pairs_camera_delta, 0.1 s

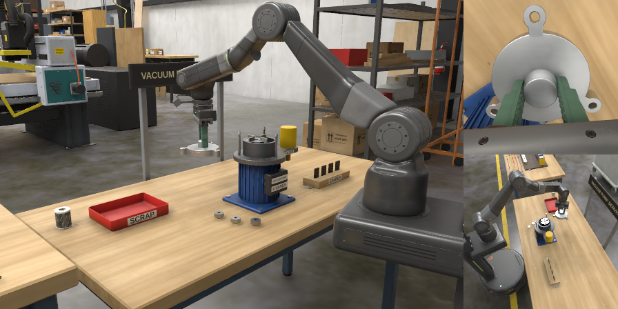R -98 -40 1464, 1 97 24, -25 -23 94, 35. Base. Camera 514, 0 -97 -25

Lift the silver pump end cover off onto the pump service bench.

position x=-5 y=+49 z=+14 rotation rx=+0.1 ry=+0.0 rz=+0.1 grip=-10 | base forward=+0 left=+0 turn_left=+0.0
